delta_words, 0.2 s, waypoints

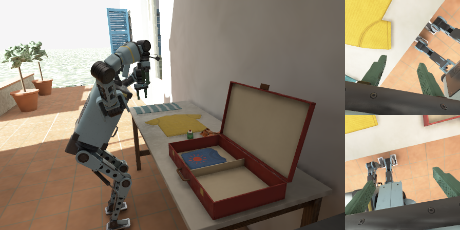R -175 221 1375, 0 100 0, 32 0 -95, 110. L -266 426 1791, 1 100 -1, -77 0 -64, 59. Base. Camera 1480, -1 31 95, 100 3 0

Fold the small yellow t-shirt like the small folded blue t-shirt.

R right 1 tipaway 0 L left 7 down 24 away 11 cw 7 close 3 B500500500
